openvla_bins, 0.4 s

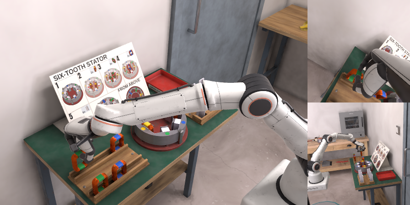R -257 184 1167, -8 77 64, -70 -50 51, 4, tips 25 47 154, 26 83 156, 9 62 95, -13 57 85, -30 57 76. Base. Camera 961, 4 -79 -61

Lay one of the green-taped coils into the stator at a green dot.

154 81 116 127 137 133 0 128 128 128 128 128 128 128 129 125 128 128 126 128 129 126 128 128 128
